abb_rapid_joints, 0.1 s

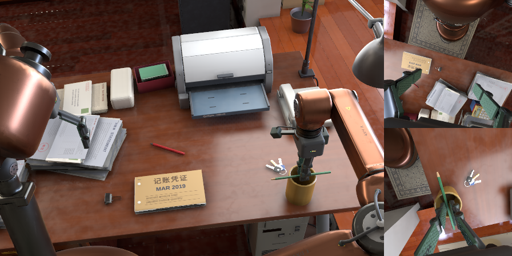R joints 70 114 -54 90 -73 91 -91, 517 -578 857, 0 -6 -100, 100 1 0, 13. L joints 142 57 -79 87 -52 108 -113, 494 58 1100, 0 0 -100, 0 100 0, 138. Torso joints 146. Camera -160 -258 1810, 69 -1 -73, -9 -99 -7
T_ROB_R: MoveAbsJ [70.0,114.2,-53.9,90.3,-72.7,90.7,-90.9], vmax, fine, tool0;
T_ROB_R: g_MoveTo 13.0;
T_ROB_L: MoveAbsJ [142.2,57.0,-79.1,86.7,-51.8,108.3,-112.8], vmax, fine, tool0;
T_ROB_L: g_MoveTo 138.0;
Set_torso [146.2];

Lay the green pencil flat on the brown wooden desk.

T_ROB_R: MoveAbsJ [70.1,114.1,-53.8,90.1,-72.8,90.8,-90.9], vmax, fine, tool0;
T_ROB_R: g_MoveTo 0.0;
